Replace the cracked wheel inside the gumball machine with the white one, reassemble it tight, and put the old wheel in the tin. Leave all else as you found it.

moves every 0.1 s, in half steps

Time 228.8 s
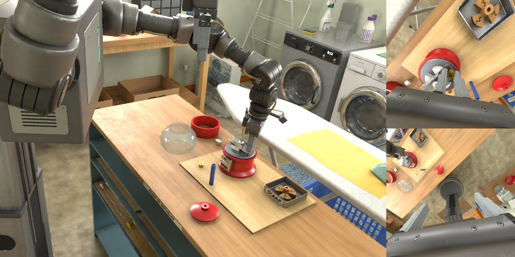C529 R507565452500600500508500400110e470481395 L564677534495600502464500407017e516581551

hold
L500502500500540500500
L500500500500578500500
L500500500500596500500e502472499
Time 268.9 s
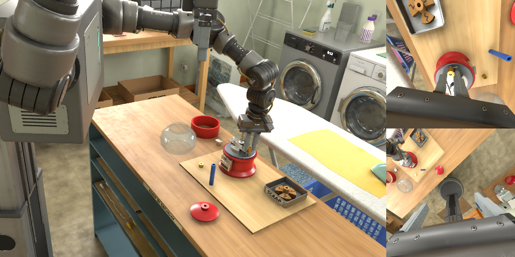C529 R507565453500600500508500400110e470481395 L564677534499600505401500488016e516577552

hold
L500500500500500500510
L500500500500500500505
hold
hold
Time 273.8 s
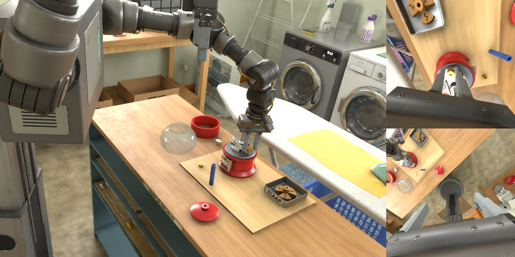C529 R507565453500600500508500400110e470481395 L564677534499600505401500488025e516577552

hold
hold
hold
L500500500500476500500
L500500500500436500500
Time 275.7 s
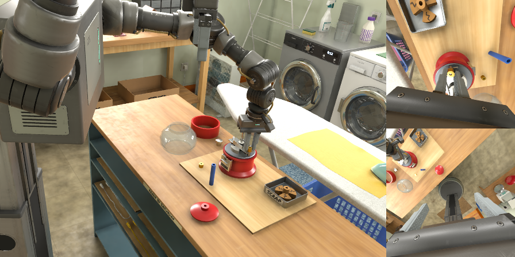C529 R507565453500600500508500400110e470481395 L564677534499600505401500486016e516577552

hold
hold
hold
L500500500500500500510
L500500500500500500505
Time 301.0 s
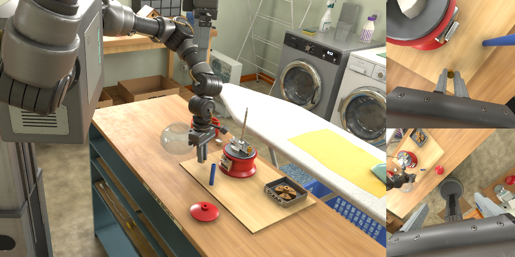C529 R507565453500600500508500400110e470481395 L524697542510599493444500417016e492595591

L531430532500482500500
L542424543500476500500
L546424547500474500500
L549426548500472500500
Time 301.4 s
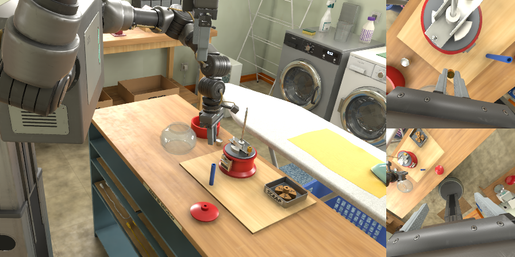C529 R507565453500600500508500400110e470481395 L533681551512599495459500409016e491584596

L547434539500474500500
L542444530501478502500
L541456518501482502500
L536468509500484500500e516476487
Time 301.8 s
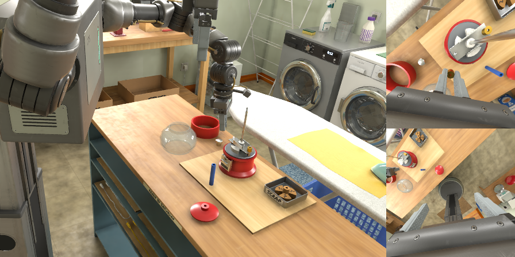C529 R507565453500600500508500400110e470481395 L542670557511599497474500403016e492578596

L533480496502486499500
L528490490502488499500
L524496485500492500500
L521500485500494500500
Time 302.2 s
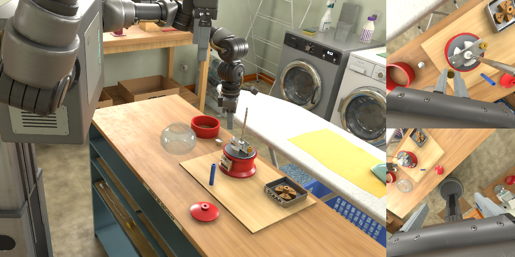C529 R507565453500600500508500400110e470481395 L548668555512599498482500402016e496575592

L517500489500494500500
L512500490
L508500494500498500500
L505500496500498500500
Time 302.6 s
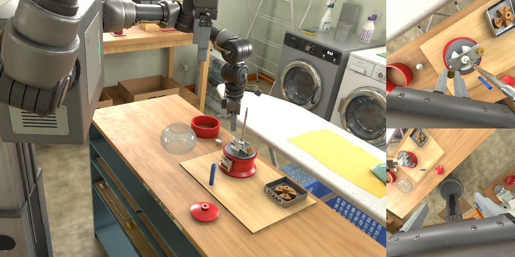C529 R507565453500600500508500400110e470481395 L550668553512599498485500401016e498576589

hold
hold
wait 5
L502510499
L503520497
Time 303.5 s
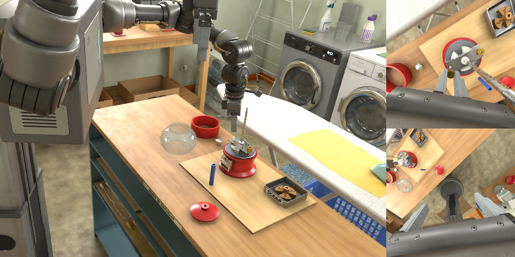C529 R507565453500600500508500400110e470481395 L551670553512599498485500401016e499576589

L504528499
L504530499
L502528499
L500520500
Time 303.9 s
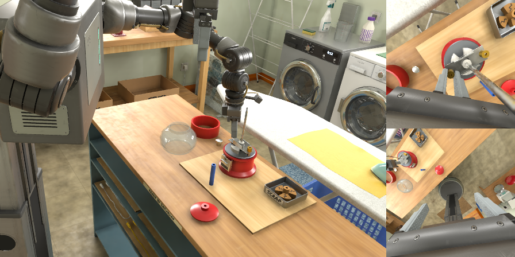C529 R507565453500600500508500400110e470481395 L552675553512599498485500401016e499580587

L498514501
L498516501500500500500
hold
hold
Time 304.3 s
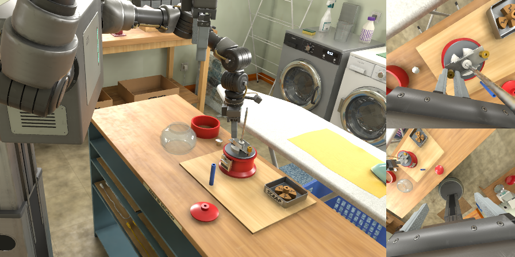C529 R507565452500600500508500400110e470481395 L552675552513599498485500401016e499581587

hold
hold
L496510501
L496504501
L496498501
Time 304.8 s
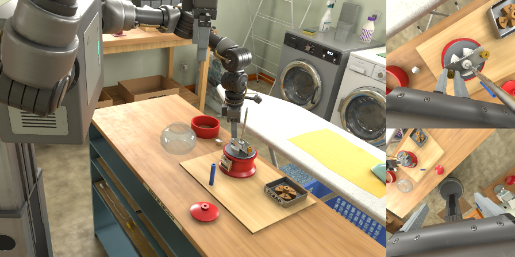C529 R507565452500600500508500400110e470481395 L552675552513599498485500401016e499581587

L497494503
L498490501
L497494500
hold
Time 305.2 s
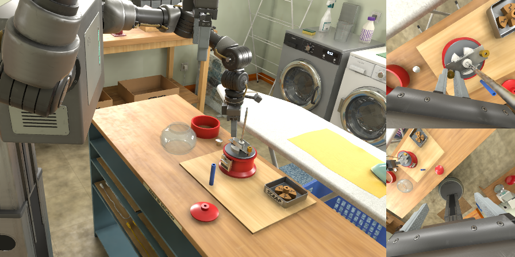C529 R507565453500600500508500400110e470481395 L551674553512599498485500401016e499580588

hold
hold
hold
L500498500499500496500
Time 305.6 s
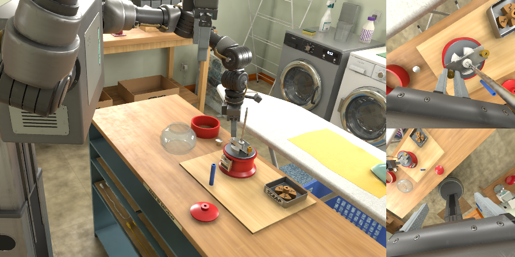C529 R507565453500600500508500400110e470481395 L551674553512599498485500401016e499580588

L500496500498500488500
L500498500497500487500
L500502500497500487500
L500502500
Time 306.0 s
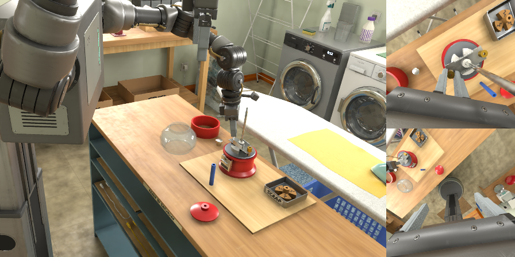C529 R507565453500600500508500400110e470481395 L551674553520598497485500401016e495581592

hold
hold
hold
hold
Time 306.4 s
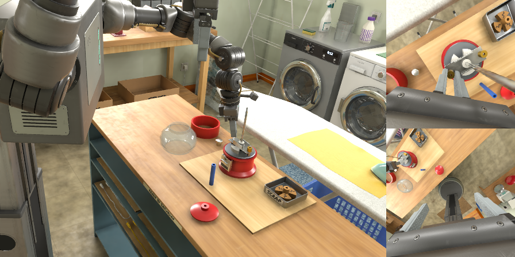C529 R507565453500600500508500400110e470481395 L551674553521598497485500401016e495581592

hold
hold
hold
L500502500
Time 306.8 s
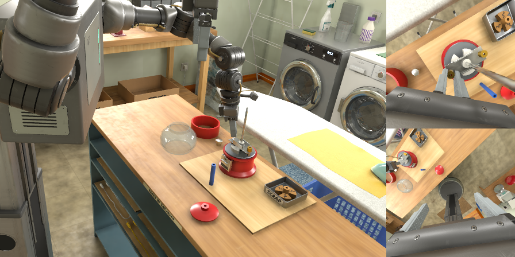C529 R507565453500600500508500400110e470481395 L551674553521598497485500401016e495581592

L500504500
L499506498
L499508498
L500510500
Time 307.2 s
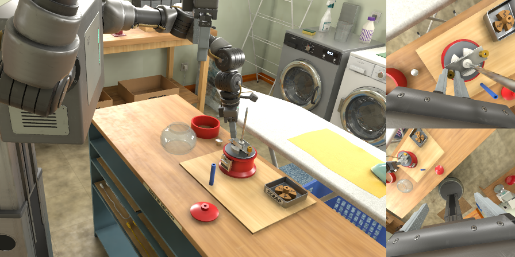C529 R507565453500600500508500400110e470481395 L551676553521598497485500401016e495582592

L500510500
L500508500
hold
L500502500
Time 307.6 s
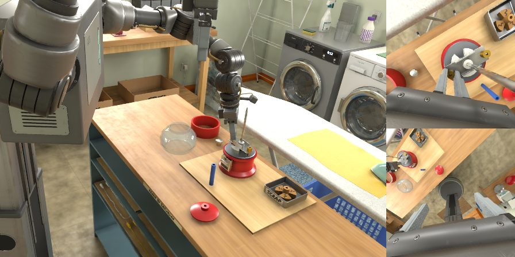C529 R507565453500600500508500400110e470481395 L551677553521598497485500401016e495583592

Le503494497
hold
hold
hold
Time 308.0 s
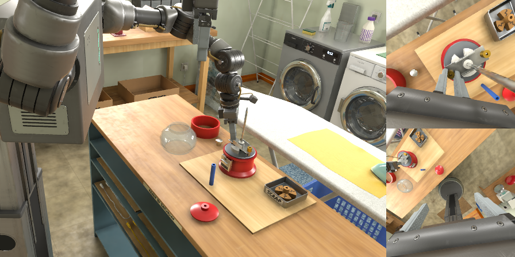C529 R507565453500600500508500400110e470481395 L551677553521598497485500401016e495582591

L500502500500514500500
L500502500500530500500
L500502500500536500500
L500502500500538500500
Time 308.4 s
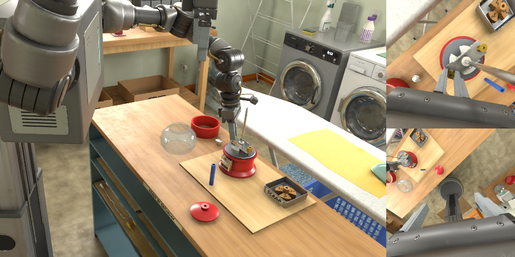C529 R507565453500600500508500400110e470481395 L551677553520598492465500406016e495582592

L500502500500538500500
L500502500500538500500
L500500500500538500500
L500500500500536500500
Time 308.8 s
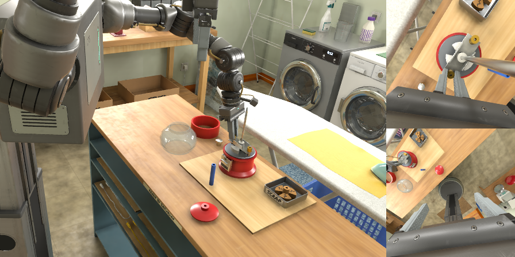C529 R507565453500600500508500400110e470481395 L551677553517598487441500420016e495581593

L500500500500536500500e505488496
L500500500500536500500
L500500500500536500500
L500500500500536500500
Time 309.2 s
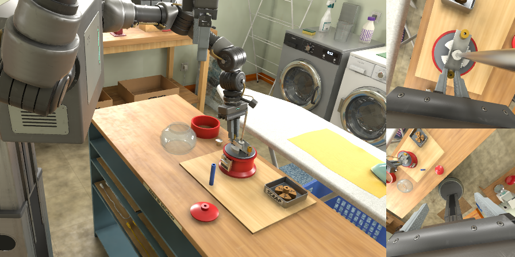C529 R507565453500600500508500400110e470481395 L551677553513598483421499438016e496579592

L500500500500536500500
L500500500500538500500
L500500500502536499500
L500500500502536499500
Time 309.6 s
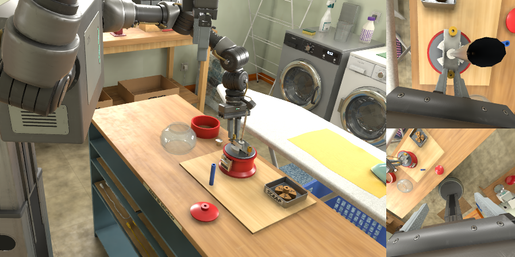C529 R507565453500600500508500400110e470481395 L551677553508598480407500462016e497578590

L500500500500536500500
L500500500500536500500
L500500500500536500500
L500500500500536500500e516490482
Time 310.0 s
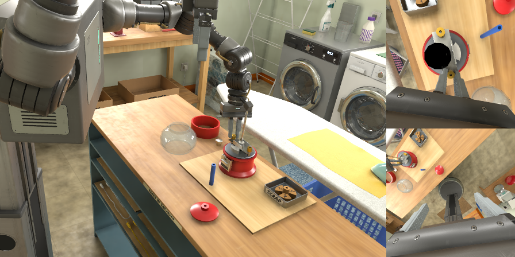C529 R507565453500600500508500400110e470481395 L551677553502598478401500489016e500576587

L500500500500536500500
L500500500500536500500
L500500500500536500500
L500500500499534498500
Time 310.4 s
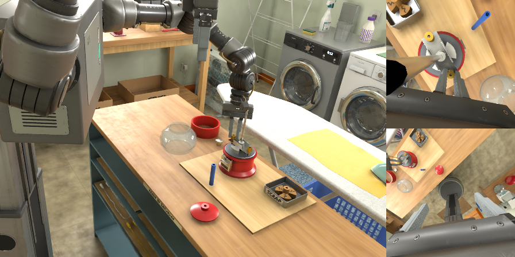C529 R507565453500600500508500400110e470481395 L551677553496598478401500516016e503575583

L500500500500520500500
hold
hold
L500500500502486499510
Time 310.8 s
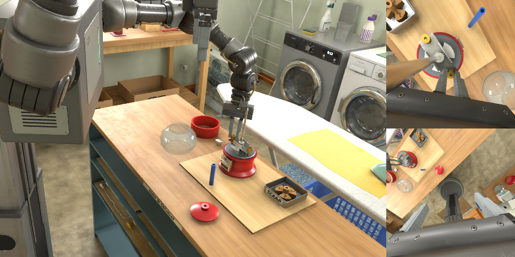C529 R507565453500600500508500400110e470481395 L551677553495598479402500520016e504574581

L500500500502470499505
L500500500502464499500
L500500500503462500500
L498500501503464500500e490500513
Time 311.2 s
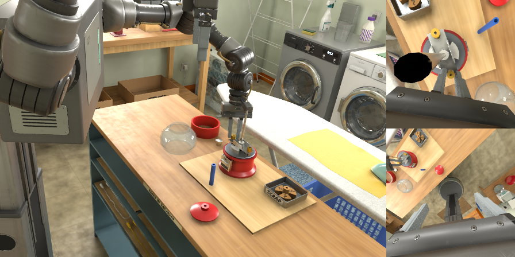C529 R507565453500600500508500400110e470481395 L551677553501598480400500494021e501576585

L500500500503464500500
L500498500501464502500
L499500498501464502500
L500500500503464500500
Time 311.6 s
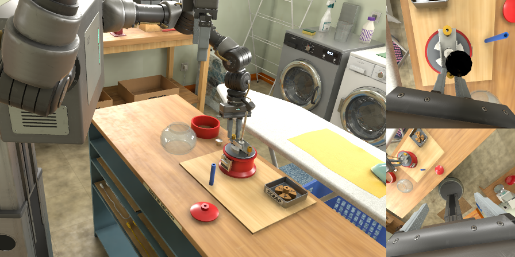C529 R507565453500600500508500400110e470481395 L551677553506598483406500467021e500576587

L500500500503464500500
L498500501501464502500
L500498500501464502500
L500498500503464500500
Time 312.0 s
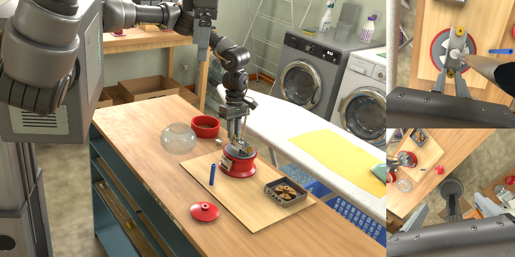C529 R507565453500600500508500400110e470481395 L551677553509599486418500443021e498578589

L500500500503464500500
L500500500501462502500e502502499
L499500498501464502500
L500500497501464502500
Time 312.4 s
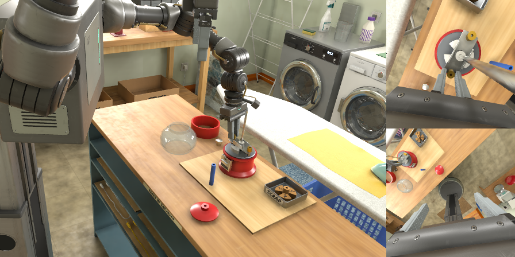C529 R507565453500600500508500400110e470481395 L551677553512599490436500423021e498579589

L500500500501464502500
L500498500501464502500
L500498500501464502500
L500500500501464502500
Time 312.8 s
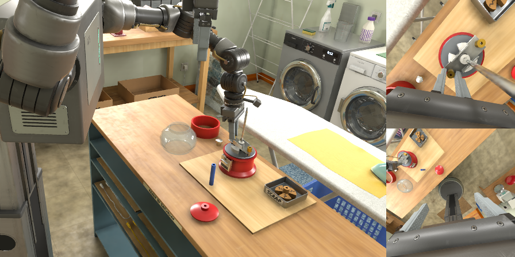C529 R507565453500600500508500400110e470481395 L551677553513599495460500408021e498580589

L500500500501464502500
L500500500500464503500
L500500500500474503491e505498493
L498500501501524502500
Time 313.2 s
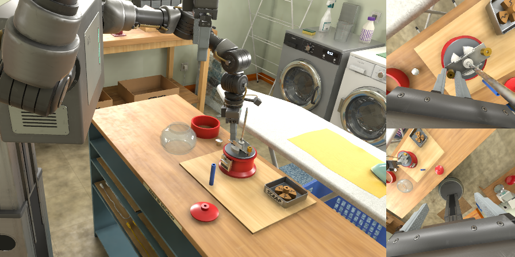C529 R507565453500600500508500400110e470481395 L551677553512599497478500402018e499581587

L500498500500580500500
L500498500500606500500
L500498500500612500500e508476491
L500498500500612500500
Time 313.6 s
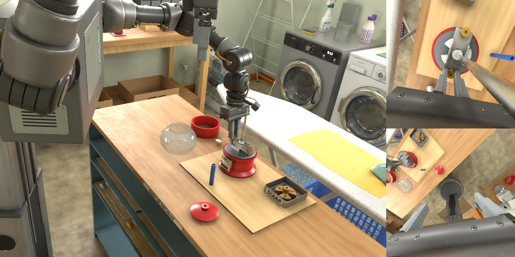C529 R507565453500600500508500400110e470481395 L551677553506599490416499445016e500578587

L500498500500610500500
L500498500500610500500e522474470
L500498500500596497510
L500498500500520497505
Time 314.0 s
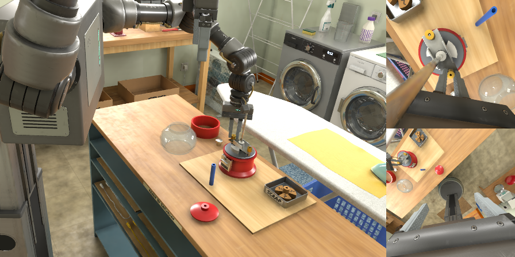C529 R507565452500600500508500400110e469482395 L551677553499599488401500512016e504573581

L500498500500438500500
L498500501500396500500
L498500501500388500500e483520524
L500500500500388500500
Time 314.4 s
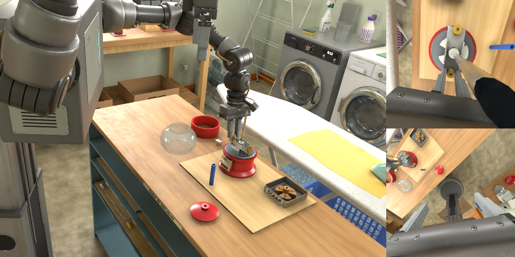C529 R507565453500600500508500400110e470481395 L551677553507599490419500442021e501577586

L502500499500388500500
L499502498500392500500
L500500500500398500500e499514498
L500500500500434500500
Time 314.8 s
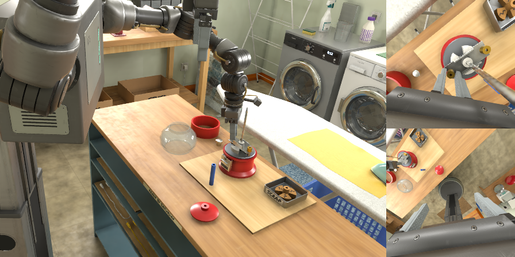C529 R507565453500600500508500400110e470481395 L551677553512599498481500402021e499581587

L500498500500476500500
hold
hold
L500500500500546500491
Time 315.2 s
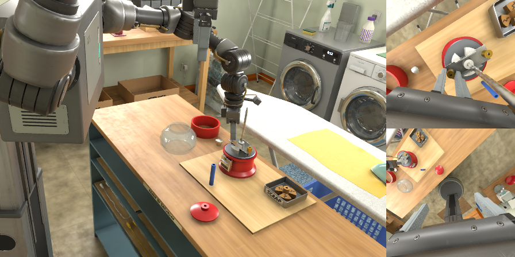C529 R507565453500600500508500400110e470481395 L551677553512599498482500402021e499581587

L500500500500592500500
L500500500500610500500
L500500500500610500500e512478490
L500500500500610500500
